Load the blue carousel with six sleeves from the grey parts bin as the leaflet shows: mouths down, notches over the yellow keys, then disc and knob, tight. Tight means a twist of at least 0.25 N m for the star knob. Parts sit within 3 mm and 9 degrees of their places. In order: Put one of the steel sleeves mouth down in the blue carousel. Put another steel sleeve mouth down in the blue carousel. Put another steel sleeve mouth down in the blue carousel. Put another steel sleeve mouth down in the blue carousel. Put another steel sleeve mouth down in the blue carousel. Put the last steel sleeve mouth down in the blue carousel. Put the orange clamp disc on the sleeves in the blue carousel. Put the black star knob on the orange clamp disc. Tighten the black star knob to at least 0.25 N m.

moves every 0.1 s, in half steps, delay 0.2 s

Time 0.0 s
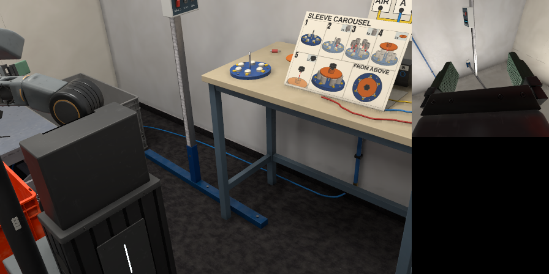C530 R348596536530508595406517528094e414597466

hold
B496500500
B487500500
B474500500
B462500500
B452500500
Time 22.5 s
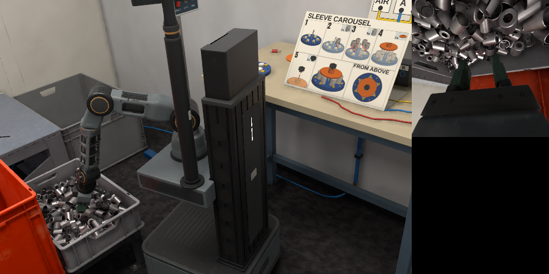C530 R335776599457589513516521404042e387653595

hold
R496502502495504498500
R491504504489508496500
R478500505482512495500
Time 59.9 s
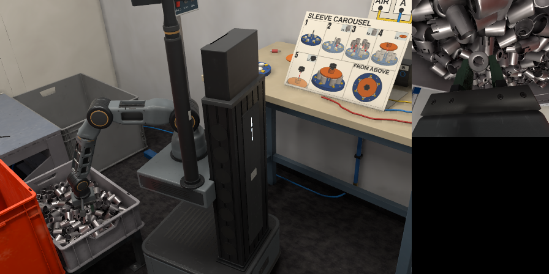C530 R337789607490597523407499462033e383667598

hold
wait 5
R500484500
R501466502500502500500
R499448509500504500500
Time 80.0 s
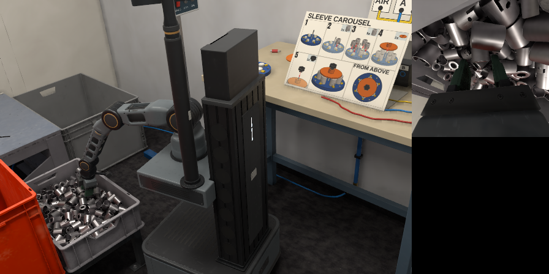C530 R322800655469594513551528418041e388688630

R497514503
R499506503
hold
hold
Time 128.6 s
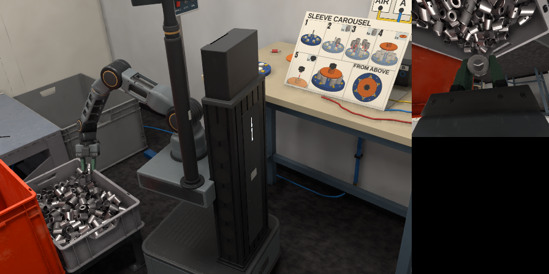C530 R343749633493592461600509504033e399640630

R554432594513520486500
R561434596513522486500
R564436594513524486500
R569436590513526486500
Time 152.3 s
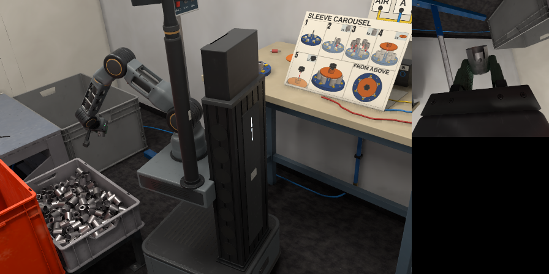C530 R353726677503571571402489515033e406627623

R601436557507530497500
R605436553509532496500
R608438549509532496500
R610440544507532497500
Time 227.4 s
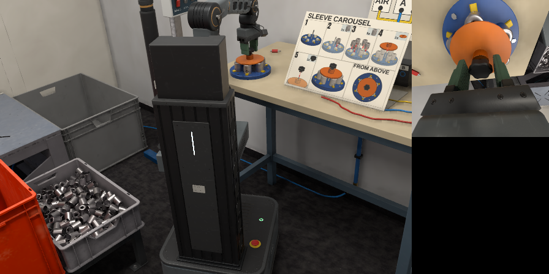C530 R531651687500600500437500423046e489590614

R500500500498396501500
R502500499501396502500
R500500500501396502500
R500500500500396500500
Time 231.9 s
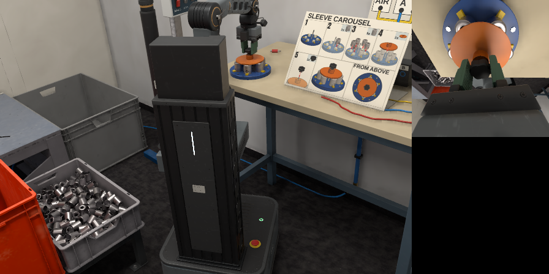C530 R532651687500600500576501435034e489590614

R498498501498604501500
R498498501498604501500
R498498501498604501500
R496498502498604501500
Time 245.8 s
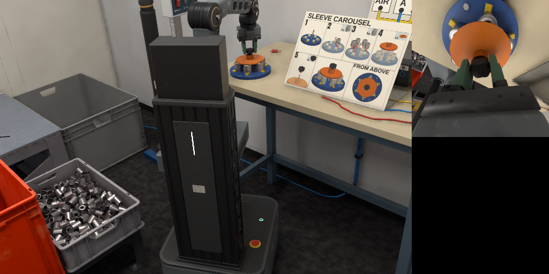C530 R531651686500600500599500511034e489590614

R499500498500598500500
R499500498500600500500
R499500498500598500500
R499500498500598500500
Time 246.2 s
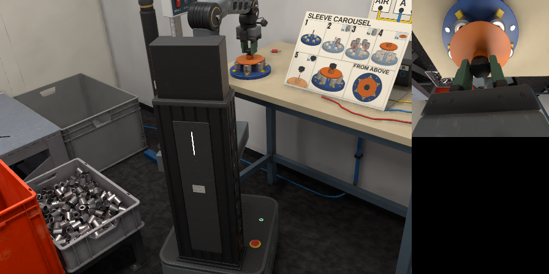C530 R531651686500600500574500433034e489590614

R499500498500600500500
R499500498500598500500
R499500498500594500500
R499500498500580500500
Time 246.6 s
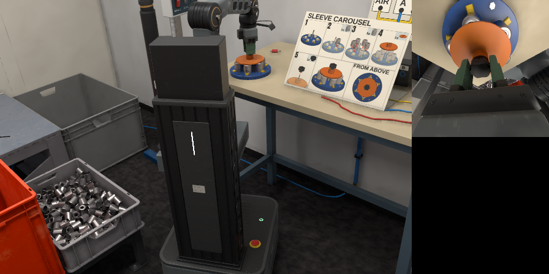C530 R531651686500600500508500400034e489590614

R499500498500566500500
R499498498500558500500
R499498498500558500500
R499498498500558500500
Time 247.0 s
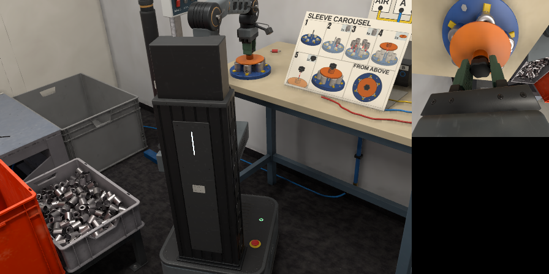C530 R531651686500600500451500413034e489590614

R499498498500554500500
R499498498500536500500
hold
hold
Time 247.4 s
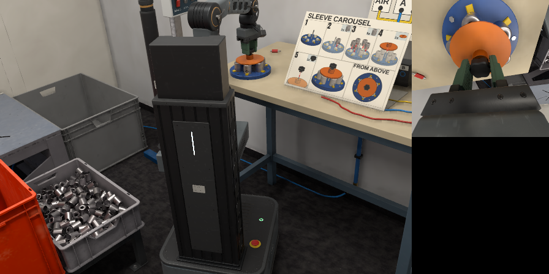C530 R531651687500600500421500439034e489590614

R499498498500506500536
hold
hold
hold
hold
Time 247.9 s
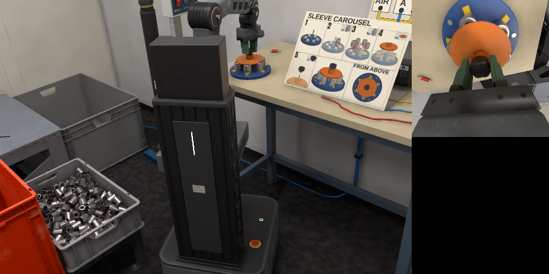C530 R531651686500600500418500443036e489590614

hold
hold
hold
hold
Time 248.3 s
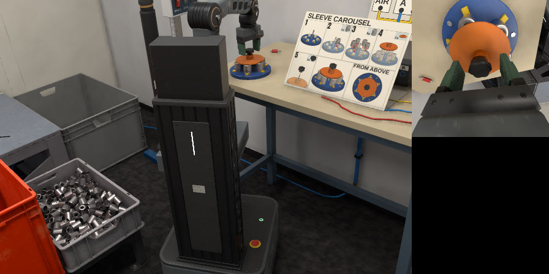C530 R531651686500600500417500444070e489590614

R500488500
R500476500
R500466500
R499458498
R493456490
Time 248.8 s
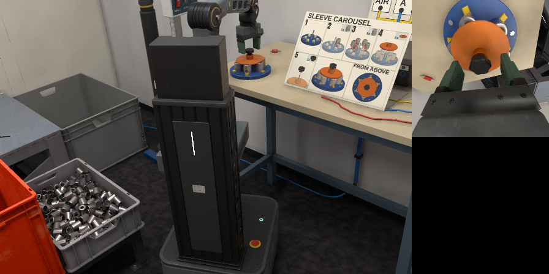C530 R531648686500600500417500444070e488590614

R488458481
R485462476
R486466473
R488474477
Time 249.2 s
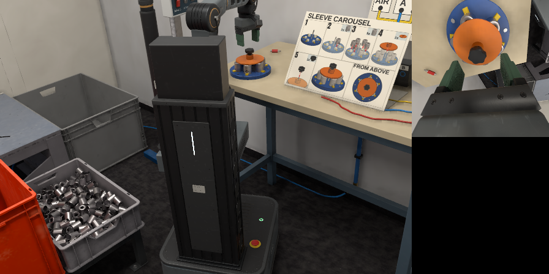C530 R530639684500600500417500444070e487591611

R491480484
R494490492
hold
R500500500
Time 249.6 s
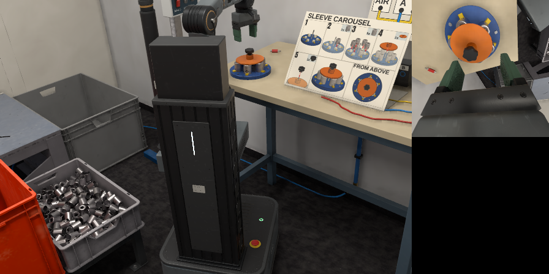C530 R527633679500600500417500444070e484591607

hold
hold
hold
hold
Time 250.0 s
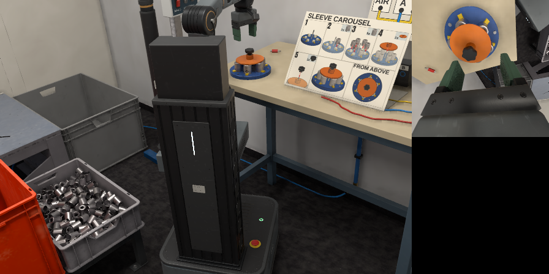C530 R527632679500600500417500444070e484591606

hold
hold
hold
hold
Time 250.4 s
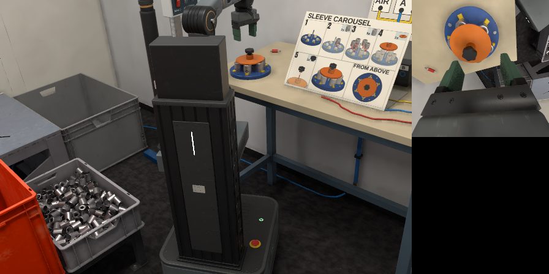C530 R527632679500600500417500444070e484591606

done
